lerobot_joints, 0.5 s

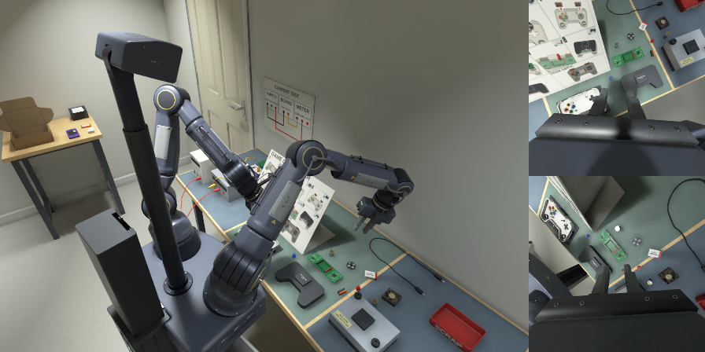R joints -15 52 -63 71 39 87 -80, 513 -316 232, -15 32 -94, 61 -72 -34, 26. L joints -26 27 25 128 -72 29 70, 341 -64 244, 39 -34 -86, -63 -78 2, 34. Torso joints 586. Base. Camera -269 -634 980, 59 59 -56, 70 -72 -2
{"right_j1.pos": -15.4, "right_j2.pos": 52.2, "right_j3.pos": -62.6, "right_j4.pos": 71.1, "right_j5.pos": 38.5, "right_j6.pos": 87.1, "right_j7.pos": -80.0, "right_grip.pos": 24, "left_j1.pos": -26.1, "left_j2.pos": 27.5, "left_j3.pos": 25.5, "left_j4.pos": 127.7, "left_j5.pos": -72.4, "left_j6.pos": 28.7, "left_j7.pos": 70.2, "left_grip.pos": 31, "t1.pos": 586.5, "forward.pos": 0.0, "left.pos": 0.0, "turn_left.pos": 0.0}

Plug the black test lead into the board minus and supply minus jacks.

{"right_j1.pos": -13.7, "right_j2.pos": 60.3, "right_j3.pos": -69.9, "right_j4.pos": 64.2, "right_j5.pos": 41.4, "right_j6.pos": 86.0, "right_j7.pos": -49.6, "right_grip.pos": 24, "left_j1.pos": -26.6, "left_j2.pos": 28.0, "left_j3.pos": 22.6, "left_j4.pos": 127.2, "left_j5.pos": -80.9, "left_j6.pos": 25.2, "left_j7.pos": 75.2, "left_grip.pos": 31, "t1.pos": 588.3, "forward.pos": 0.0, "left.pos": 0.1, "turn_left.pos": 0.0}
